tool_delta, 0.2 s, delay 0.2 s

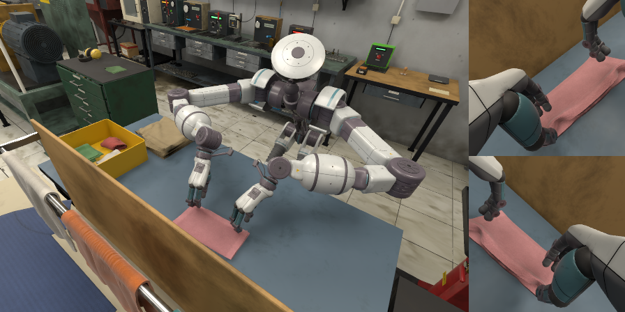R -101 757 685, -4 99 -9, -33 -10 -94, 39, tips 21 28 153, 30 88 155, 5 88 155. L 70 764 583, -11 99 -10, 70 15 70, 35, tips 21 -30 153, 30 -86 155, 6 -86 155. Base. Camera 825, 3 61 79, 100 -5 0

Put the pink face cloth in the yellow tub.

R511509492508502471507t500496500i500504500m500504500 L490517490500500500499t500500500i500500500m500500500
